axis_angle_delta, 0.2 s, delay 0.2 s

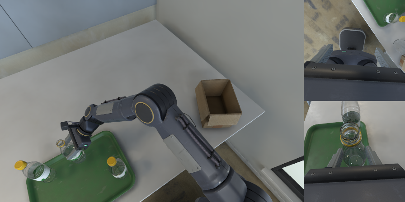R 685 -290 132, 56 56 -62, 71 -71 0, 58. L 377 -8 463, 0 0 -100, 0 -100 0, 110. Camera 267 -151 838, 14 -54 -83, -98 -22 -3

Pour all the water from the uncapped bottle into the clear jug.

right position: -1.2 -1.0 5.9; rotation: 0.32 -0.13 -0.94 3.2; gripper: 5.1
left position: 0.0 0.0 0.0; rotation: -0.65 -0.76 0.01 0.1
